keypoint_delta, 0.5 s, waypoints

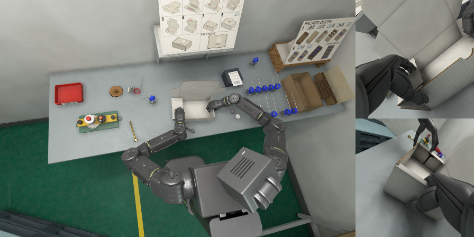R 349 1111 401, -11 99 -12, -99 -11 1, 9, tips 13 30 104, 18 50 103, 3 53 103, -10 52 102, -24 54 92. L 124 1057 343, 6 94 33, 2 33 -95, 66, tips 13 -1 104, 18 -78 105, 4 -80 105, -11 -78 102, -23 -79 90. Base. Camera 1133, 9 95 29, 100 -9 0

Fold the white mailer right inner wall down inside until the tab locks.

R500518500488498496506499497t501515495i500498499m500501501r500499500l501499500 L500509501501496506502512478t500500500i500500500m501528496r500500500l500500500 B500500500
